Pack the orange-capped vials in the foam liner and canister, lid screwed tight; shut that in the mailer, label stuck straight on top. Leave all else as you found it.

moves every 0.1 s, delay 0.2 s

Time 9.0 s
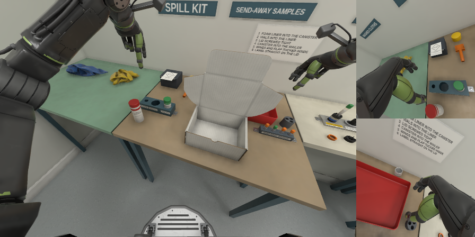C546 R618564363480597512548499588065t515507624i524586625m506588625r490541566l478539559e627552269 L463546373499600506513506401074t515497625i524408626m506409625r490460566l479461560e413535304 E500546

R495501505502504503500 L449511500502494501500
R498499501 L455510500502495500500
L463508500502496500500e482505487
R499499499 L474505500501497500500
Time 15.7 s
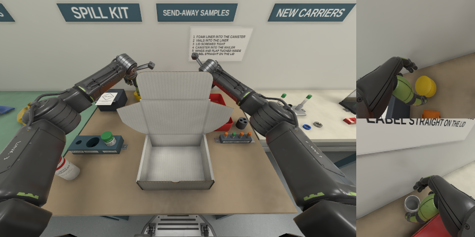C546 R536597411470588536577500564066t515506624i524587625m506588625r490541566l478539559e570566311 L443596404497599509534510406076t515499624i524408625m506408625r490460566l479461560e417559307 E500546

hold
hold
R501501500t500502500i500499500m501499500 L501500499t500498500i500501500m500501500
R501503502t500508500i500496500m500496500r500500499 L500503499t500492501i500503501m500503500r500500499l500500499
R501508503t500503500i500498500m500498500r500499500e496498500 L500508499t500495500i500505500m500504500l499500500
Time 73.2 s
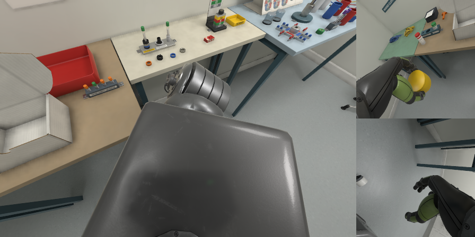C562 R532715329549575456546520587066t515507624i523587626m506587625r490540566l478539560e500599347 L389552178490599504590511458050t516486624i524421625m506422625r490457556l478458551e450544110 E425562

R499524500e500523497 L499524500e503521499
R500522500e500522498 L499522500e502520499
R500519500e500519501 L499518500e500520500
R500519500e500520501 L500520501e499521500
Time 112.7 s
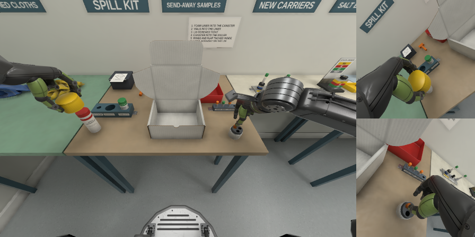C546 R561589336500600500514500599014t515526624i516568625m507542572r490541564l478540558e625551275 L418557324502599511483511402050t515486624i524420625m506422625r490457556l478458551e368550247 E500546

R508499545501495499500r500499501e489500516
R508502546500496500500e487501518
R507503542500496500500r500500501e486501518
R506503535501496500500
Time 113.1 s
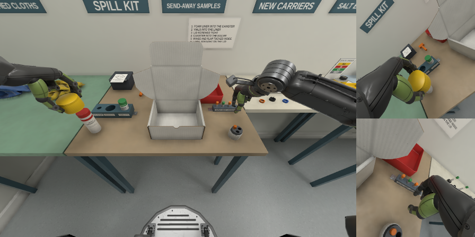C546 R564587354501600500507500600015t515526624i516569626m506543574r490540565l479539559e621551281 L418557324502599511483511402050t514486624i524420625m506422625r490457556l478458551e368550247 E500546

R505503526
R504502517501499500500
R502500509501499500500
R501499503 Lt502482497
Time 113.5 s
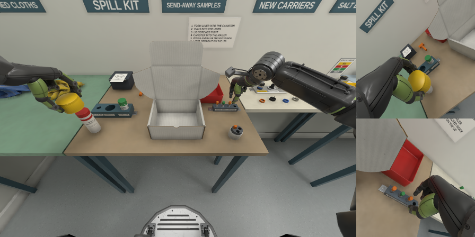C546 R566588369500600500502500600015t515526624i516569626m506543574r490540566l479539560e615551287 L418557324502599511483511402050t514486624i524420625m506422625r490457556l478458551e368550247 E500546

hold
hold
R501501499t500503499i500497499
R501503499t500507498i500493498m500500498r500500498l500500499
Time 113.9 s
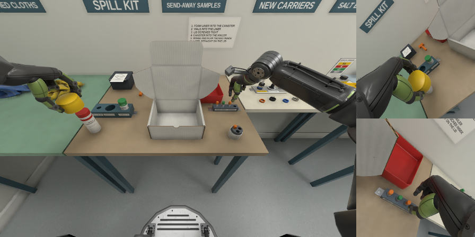C546 R567588372500600500501500600015t515526624i516569626m506543574r490540566l479539560e614551289 L418557324502599511483511402050t515486624i524420625m506422625r490457556l478458551e368550247 E500546

R500507499t500502500i500498500m501500500r500500499l500499500
R500510498t500505499i500495499m500500499r500500499l500500499
R501512498t501509498i501491498m500500497r500500497l501500497
R501511499t500497501i500502501m500500501r500500501l500500501
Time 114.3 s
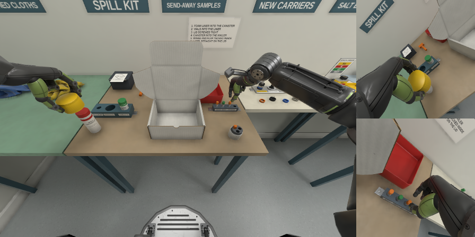C546 R567590372500600500501500600009t515530623i516564624m506543573r490540565l479539559e614552289 L418557324502599511483511402050t515486624i524420625m506422625r490457556l478458551e368550247 E500546

R501509499t500500501i500500501m500500501r500500501l500500501
R500506499t499493502i499505502m500500502r500500502
Rm500501501r500500501
hold
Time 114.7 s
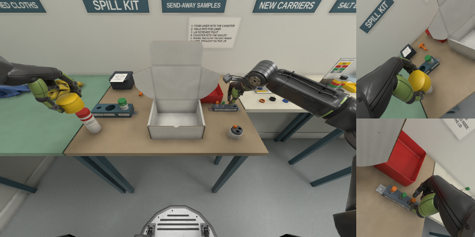C546 R567596372500600500501500600007t515531624i516563625m506543573r490540565l478539559e615554288 L418557324502599511483511402050t515486624i524420625m506422625r490457556l478458551e368550247 E500546

R501499499t500506500i500494500
Rt500506500
Rt500506500i501493500
Rt500505500i501494500
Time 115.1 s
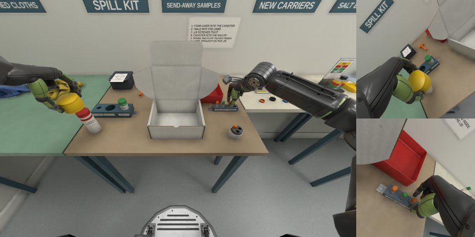C546 R567596372500600500501500600010t515529625i515564626m506544574r490540566l478539559e615555288 L418557324502599511483511402050t515486624i524420625m506422625r490457556l478458551e368550247 E500546

Rt500503499i500496499
Rt501507498i501492497m500500499r500500499l501500499
Rt501512496i502488495m500500497r500500497l501500497
Rt501513495i502488495
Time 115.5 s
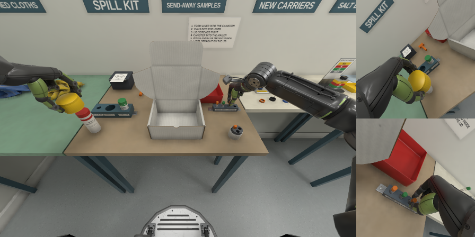C546 R567596372500600500501500600002t515534625i516558627m506544574r490540566l478539559e615555288 L418557324502599511483511402050t515486624i524420625m506422625r490457556l478458551e368550247 E500546

Rt501515495i502487495m500500497r500500497l501500497
Rm500500497r500500497l501501498
Rt502514496i502486495m500500497l500501498
Rm500500497r500500497l500500498
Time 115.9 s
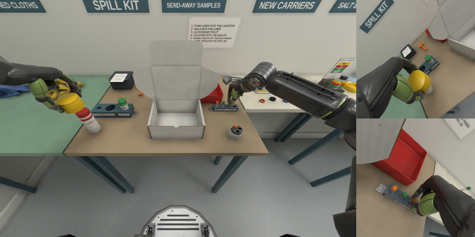C546 R567596372500600500501500600001t515535624i516557625m507544571r490540563l479539556e615555288 L418557324502599511483511402050t515486624i524420625m506422625r490457556l478458551e368550247 E500546

Rm500500497l500500498
R500498499t502515495i503485495m500500497r500501497l500501498
R500495499m500500497l500501498
R500491499
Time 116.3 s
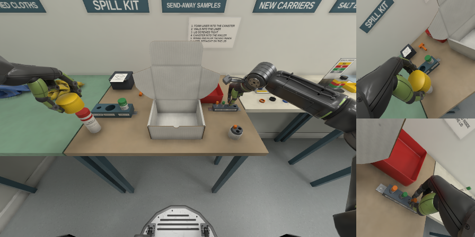C546 R567596372500600500501500600001t515535624i516557625m507544567r490540559l479540553e615555288 L418557324502599511483511402050t515486624i524420625m506422625r490457556l478458551e368550247 E500546

R500487499m500501497r499501499l500501499
R500483498
R500480492
R500480485t503515495r500501499
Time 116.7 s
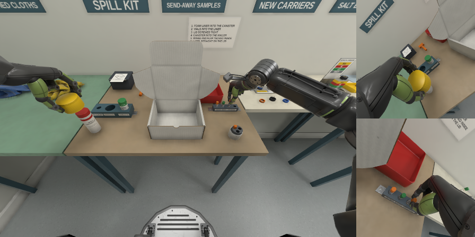C546 R567593372500600501501499600001t515535624i517557626m507545564r490541557l479541552e614554288 L418557324502599510483511402050t515486624i524420625m506422625r490457556l478458551e368550247 E500546

R500482476e510490488
R500485467
R500488460
R499491455
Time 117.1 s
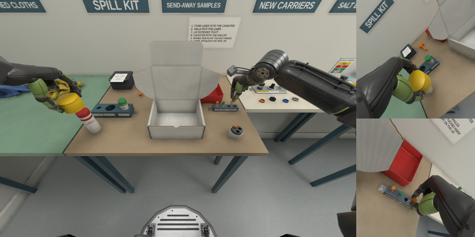C546 R566585366500600501501499600001t515535624i517557626m507545562r490542556l478542551e617550285 L418557324502599511483511402050t515486624i524420625m506422625r490457556l478458551e368550247 E500546

R499493452
R499495453
R498497459499499501500
R498499467
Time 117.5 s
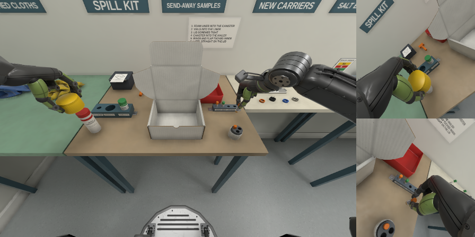C546 R566582347501600501501499600001t515535624i517557626m507545562r490542556l478542551e624549275 L418557324502599511483511402050t515486624i524420625m506422625r490457556l478458551e368550247 E500546

R499500477
R499500485499500500500
hold
R500499498
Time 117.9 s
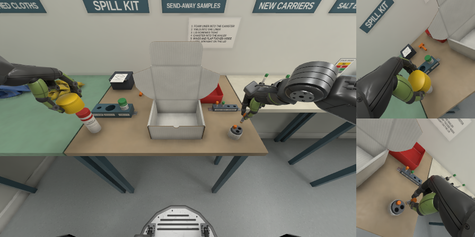C546 R565581333500600501500499600001t515535624i517557626m507545562r490542556l478542551e628550267 L418557324502599511483511402050t515486624i524420625m506422625r490457556l478458551e368550247 E500546

Rt504515495i501485494r500501499
hold
hold
hold
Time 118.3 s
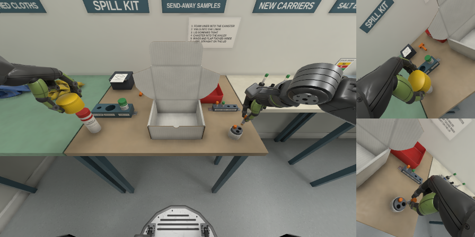C546 R565581330500600500500500600001t516535624i517557626m507545562r490542556l478542551e629550266 L418557324502599511483511402050t515486624i524420625m506422625r490457556l478458551e368550247 E500546

R500500500
hold
hold
hold
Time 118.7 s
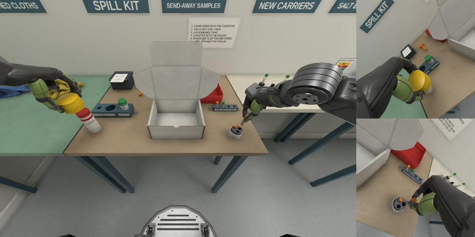C546 R565581331500600500500500600001t517535624i516557626m507545562r490543556l478542551e629550266 L418557324502599511483511402050t515486624i524420625m506422625r490457556l478458551e368550247 E500546

R500502500t500515495
R500504500
R501507499
R501510499
R500512500
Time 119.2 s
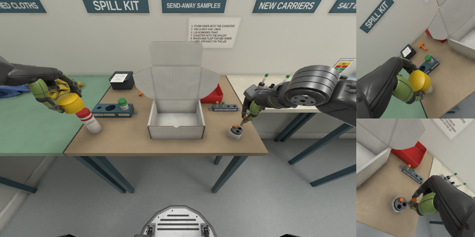C546 R565582331500600500500500600001t517535624i516557626m507545562r490543556l478542551e629550267 L418557324502599511483511402050t515486624i524420625m506422625r490457556l478458551e368550247 E500546

R500513500e501500497
R501513500
R501513499
R500513499
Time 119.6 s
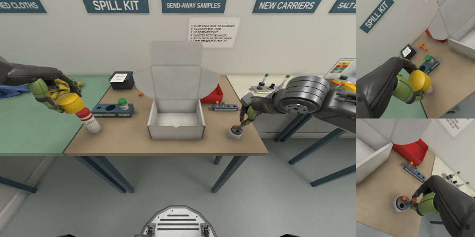C546 R565588331500600500500500600001t516535624i516557626m507545562r490543556l478542551e629551265 L418557324502599511483511402050t515486624i524420625m506422625r490457556l478458551e368550247 E500546

R500512500
R501508500
R501505499
hold
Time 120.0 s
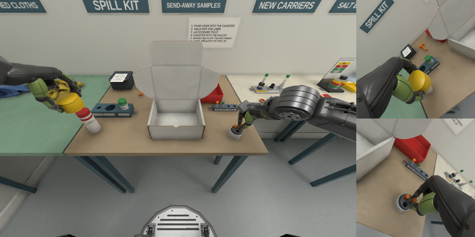C546 R565594331500600500500500600001t516535624i516557626m507545562r490543556l478542551e629552265 L418557324502599511483511402050t515486624i524420625m506422625r490457556l478458551e368550247 E500546

R500500500
hold
hold
Rt500511496i502489496
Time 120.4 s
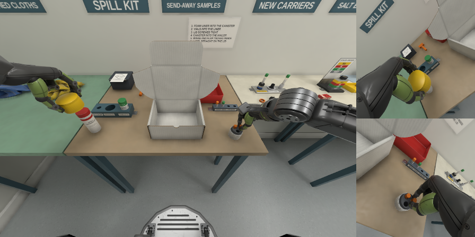C546 R565595331500600500500500600001t516535624i516557626m507545562r490543556l478542551e630553264 L418557324502599511483511402050t515486624i524420625m506422625r490457556l478458551e368550247 E500546

Rt500504499i501496499
Rt500499500i500501500
Rt500497500i499503500
Rt500496500i499505500
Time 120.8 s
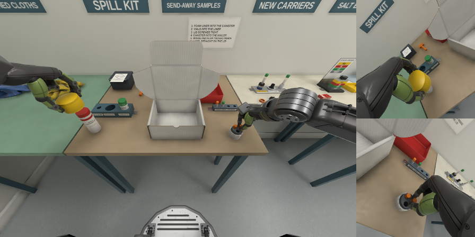C546 R565595331500600500500500600003t516534625i516557626m507545562r490543556l478542551e630553265 L418557324502599511483511402050t515486624i524420625m506422625r490457556l478458551e368550247 E500546

Lt502482497i498510499m501509498
hold
Ri500503500
R500499500
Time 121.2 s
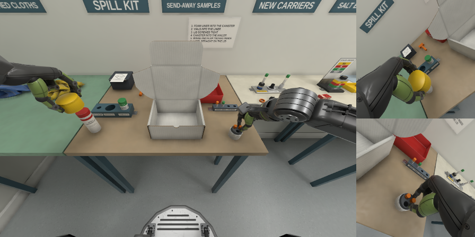C546 R565595331500600500500500600008t516530625i515561625m507545562r490543556l478542551e630553264 L418557324502599511483511402050t516486624i523420625m506422625r490457556l478458551e368550247 E500546

R500496500t500501500m500500502r500499501l500499501
R500492502t500496500i499506500m500499504r500499504l500500502
R498488507500498500500r500499504l500499503
R496485514500496500500t499496500m500499506r500499507
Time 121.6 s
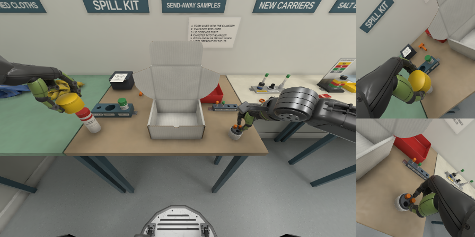C546 R565594331500600500500500600010t516530625i516563625m507545563r490542556l478541552e630553265 L418557324502599511483511402050t516486624i523420625m507422625r490457556l478458551e368550247 E500546

R494485525500493500500i500501500m500501504r500499505l501498504
R492487534500491500500m499501504r500499505
R490491541500490500500m499500502r500500502l500500502
R488496546500490500500m500500502r500500502l500500502
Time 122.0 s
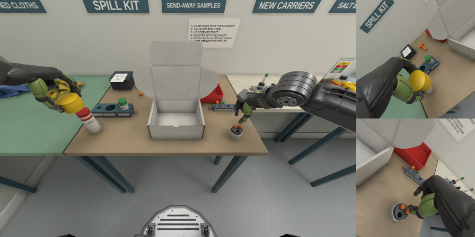C546 R563588339500600500492500600016t515526625i515569625m507545569r490541564l478539556e627551270 L418557324502599511483511402050t516486624i523420625m507422625r490457556l478458551e368550247 E500546

R486501547501490500500m500500502e479498530
R485504545501490500500m500500502 Lt500482497m500508499
R485504538501491500500l501500502
R486504530501493500500m500500502
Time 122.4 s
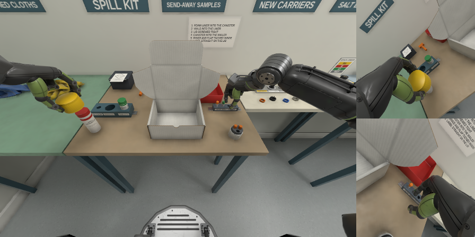C546 R557586359500600499477501597016t515525625i515569626m506544572r490541566l478539558e619550283 L418556324502599510483511402050t516486624i523420625m507422625r490457556l478458551e368550247 E500546

R489503520501495500500m500500501
R493502512501497500500m500499501
R497500505
hold
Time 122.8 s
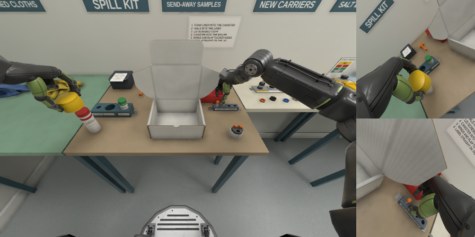C546 R551588371500600499467501594016t515525625i515569626m506544574r490541566l479539560e610551292 L418556324502599510483511402050t515486624i523420625m507422626r490457556l478458551e368550247 E500546

hold
hold
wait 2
R501499499
hold
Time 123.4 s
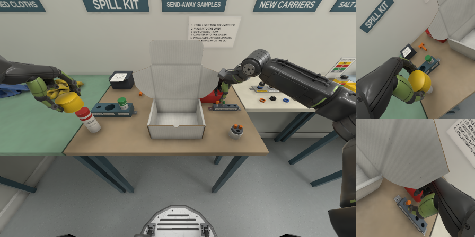C546 R551588372500600500467500594016t515525625i515569626m506543574r490541566l479539560e609551294 L418556324502599510483511402050t515486624i523420625m507422626r490457556l478458551e368550247 E500546

hold
R501500499t500504499i500497499
R501502498t500508498i501492498m500500499r500500498l500500498
R501506498t500503500i500498500m500501500r500499500l500500499
R501509498t500505499i500495499m500500499r500500499l500500499
R501511498t501509498i501491498m500500497r500500497l500500497
R501511498t500501500i500499500m500500501r500500501l500500501
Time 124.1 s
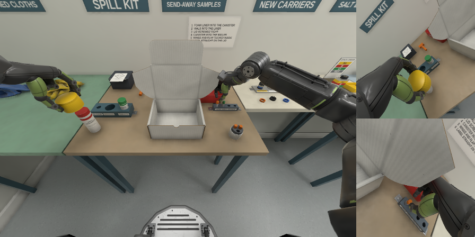C546 R551590372500600500467500594008t515531623i516564624m506543573r490540565l479539559e610552293 L418556324502599511483511402050t515486624i523420625m507422626r490457556l478458551e368550247 E500546

R500508499t499494502i499505502 Lt500482497i500509499m500509498
R500506499i499507502r500500502l500500502
R500503499t500495501
hold
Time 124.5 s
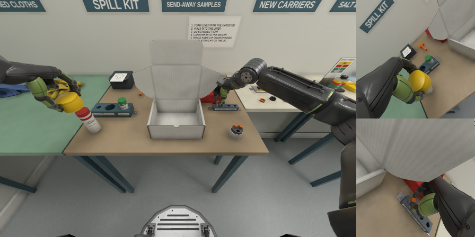C546 R551595372500600500467500594008t515531624i515564625m506543574r490540566l479539559e610554293 L418556324502599511483511402050t515486624i524420625m507422626r490457556l478458551e368550247 E500546

hold
Rt500507500i500495500
Rt500506500
Rt500506500i501494500
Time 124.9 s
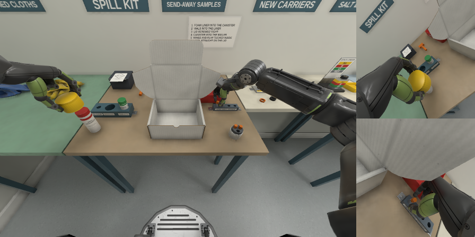C546 R551596372500600500467500594012t515528625i515565625m506544574r490540566l479539559e610555293 L418556324502599510483511402050t515486624i524420625m507422626r490457556l478458551e368550247 E500546

Rt500506500i501494500
Ri501494500
Rt500504499i500496499
Rt501509496i501491496m500500498r500500498l500500498 Lt502482497
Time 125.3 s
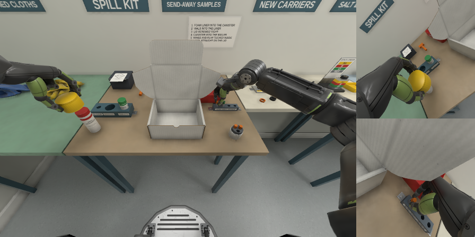C546 R551596372500600500467500594003t515534625i516560626m506544574r490540566l479539559e610555293 L418556324502599511483511402050t515486624i524420625m507422626r490457556l478458551e368550247 E500546

Rt501514494i502486494m500500497r500500497l501500497
Rt502515494m500500497r500500497
Ri502486495m500500497r500500497l501501497
Rm500500497r500500497
